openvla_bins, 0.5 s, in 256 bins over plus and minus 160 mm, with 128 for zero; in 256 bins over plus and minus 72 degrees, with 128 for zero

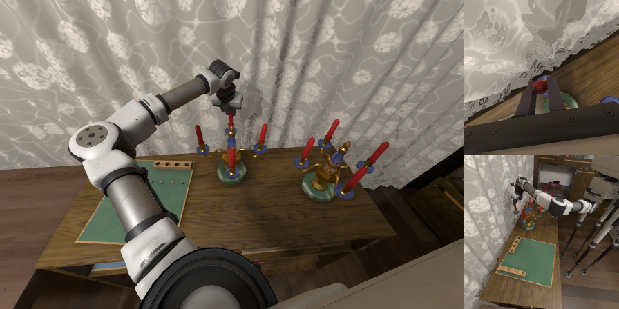R -6 -181 724, 12 27 95, 97 17 -17, 19. Base. Camera 1444, 0 -69 -73

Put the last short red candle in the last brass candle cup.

128 128 128 128 128 128 79 128 128 128
